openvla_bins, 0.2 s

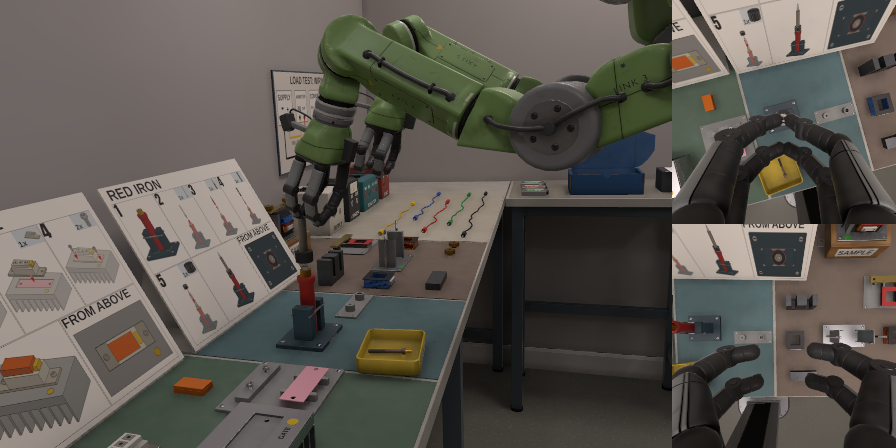R 72 -95 1122, -22 93 30, 32 -22 92, 45, tips 18 -31 130, 18 31 131, -18 30 131, -18 -30 130. L -39 -17 904, -22 89 40, 58 -20 79, 1, tips 18 7 147, 18 -9 147, -18 -5 145, -18 5 145. Base. Camera 382, -6 -98 -21

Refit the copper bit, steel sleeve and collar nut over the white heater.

128 128 128 128 128 128 92 128 128 128 128 128 128 128 128 128 128 128 128 128 132 128 128 128 128 0 128 128 128 128 128 128 128 128 128 128 128 128 128 128 128
